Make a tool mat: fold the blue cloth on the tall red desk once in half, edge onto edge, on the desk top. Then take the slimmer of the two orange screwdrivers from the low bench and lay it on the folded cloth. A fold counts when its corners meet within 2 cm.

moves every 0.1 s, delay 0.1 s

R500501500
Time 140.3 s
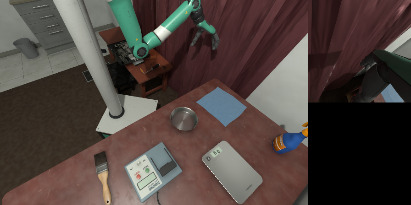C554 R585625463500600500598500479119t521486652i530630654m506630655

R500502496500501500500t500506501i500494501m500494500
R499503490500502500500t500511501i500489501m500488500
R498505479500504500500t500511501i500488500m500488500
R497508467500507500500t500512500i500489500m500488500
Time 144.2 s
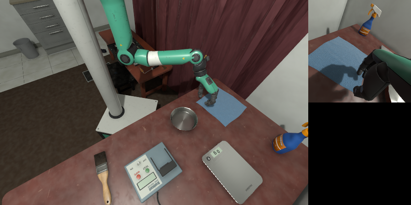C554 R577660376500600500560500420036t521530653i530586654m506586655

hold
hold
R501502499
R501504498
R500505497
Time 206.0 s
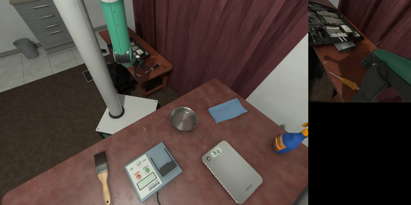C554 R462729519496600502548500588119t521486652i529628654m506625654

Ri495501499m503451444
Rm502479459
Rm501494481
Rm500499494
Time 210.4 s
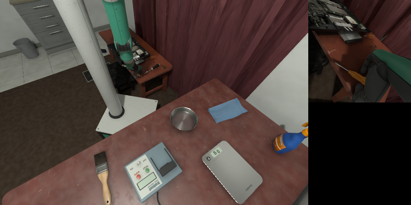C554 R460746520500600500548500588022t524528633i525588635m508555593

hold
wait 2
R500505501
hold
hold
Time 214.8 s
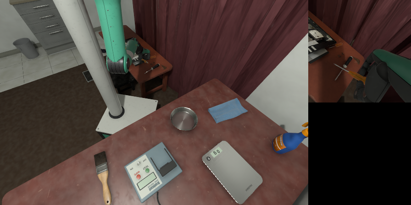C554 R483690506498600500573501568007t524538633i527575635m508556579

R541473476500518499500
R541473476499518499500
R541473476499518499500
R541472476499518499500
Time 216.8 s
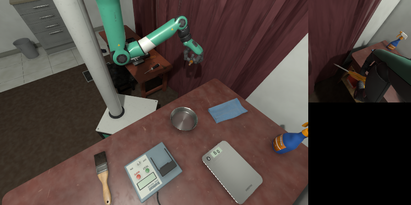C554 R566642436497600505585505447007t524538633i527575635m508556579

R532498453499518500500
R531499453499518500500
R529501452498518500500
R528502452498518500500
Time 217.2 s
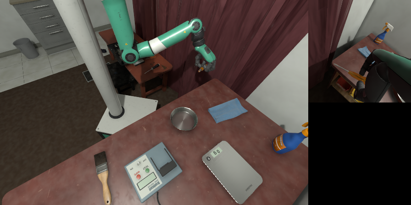C554 R580641416498600506568506427007t524538633i527575635m508556579

R528503451499518500500
R528503450499518499500
R528503450498518499500
R528504451498518500500
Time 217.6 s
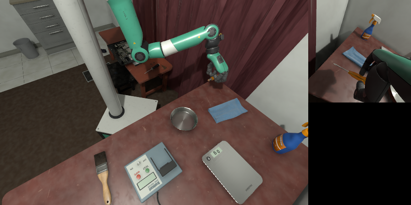C554 R592642395498600506547506412007t524538633i527575635m508556579

R527504451499518500500
R527504451499518500500
R527508451499518500500t502505498
R526514453499518500500
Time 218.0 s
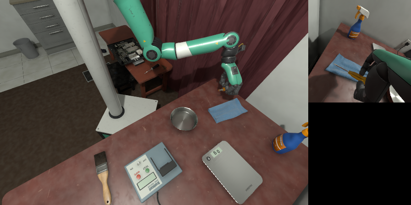C554 R603644374499600507523507403007t524538633i527575635m508556579

R522523460498513499500
R518531468498507499500
R511534479499504499500
R506530489
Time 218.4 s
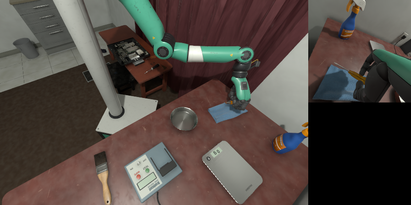C554 R612655359499600507507507400007t525538633i527575635m508556579

R502522495
R501514498
R500508499
hold
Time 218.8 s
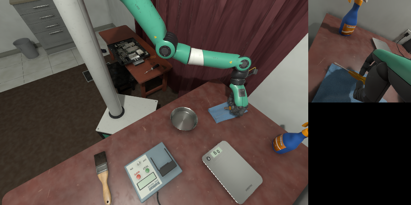C554 R613663357500600506506506400007t525538633i527575635m508556579

hold
R500501500
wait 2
R500500500
R500499499
hold
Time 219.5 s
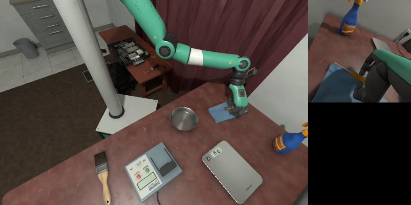C554 R613663357500600506506506400007t525538633i527575635m508556579

hold
hold
R500504501499500501500
R499508501499500502500
R499511501500500502500
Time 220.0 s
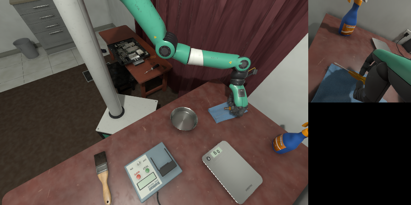C554 R613663357499600505506505400007t525538633i527575635m508556579

R499512501500500502500
R499511501
R500509501
R501507500
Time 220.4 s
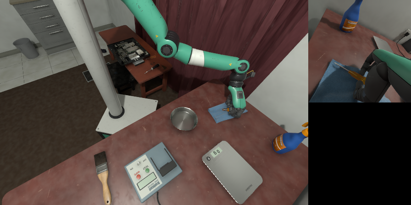C554 R612668357497600505506505400007t525538633i527575635m508556579

R501505500
R500503500t500506498i501494498
hold
hold
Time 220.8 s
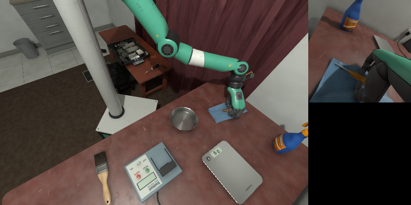C554 R612670357497600505506505400007t525538633i527575635m508556579

hold
Rt500505498i500496498m500499501
Rt500501500i499502499m500499506
Rt500495501i499508500m500500507
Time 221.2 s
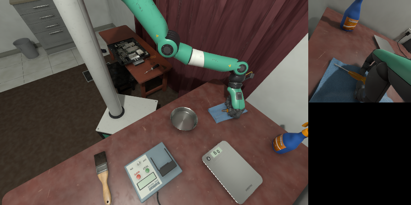C554 R612670357497600505506505400007t524538633i527575635m508556579

Rt500493502i499510500m500499510
Rt500494500i499508500m500499509
hold
Ri500501500
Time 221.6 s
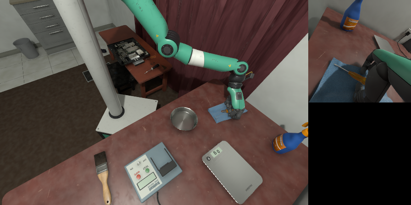C554 R612670357497600505506505400017t524532634i526585635m508554590

hold
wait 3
R500496500
R500490500
R500481500
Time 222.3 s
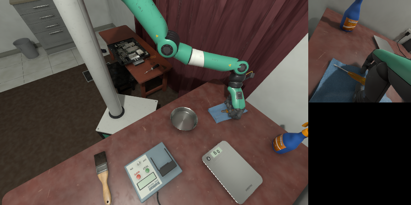C554 R612668357497600505506505400018t524531633i526586635m508554593

R498472501
R492464503
R485461506
R478462509
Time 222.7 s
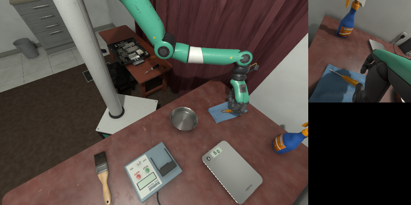C554 R610654358497600505506505400018t524531633i526586635m508554593

R471466512
R467469513
R467472513
R470476512
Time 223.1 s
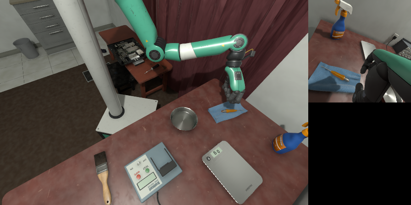C554 R597639364498600505506505400018t524531633i526586635m508554593

R475481510
R483487507
R490493504
R496497501
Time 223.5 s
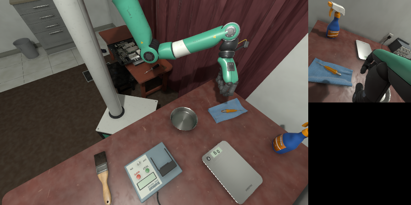C554 R587631367498600505506505400018t524531633i526586635m508554593

R499500500
hold
hold
hold
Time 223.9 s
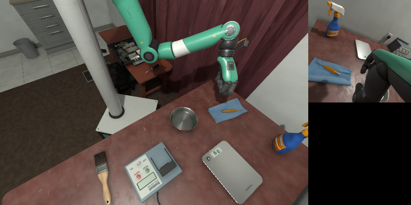C554 R587630368497600505506505400018t524531633i526586635m508554593

hold
hold
hold
hold
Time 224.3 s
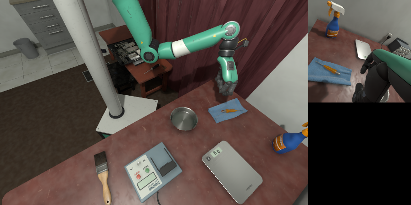C554 R587630368497600505506505400018t524531633i526586635m508554593

done
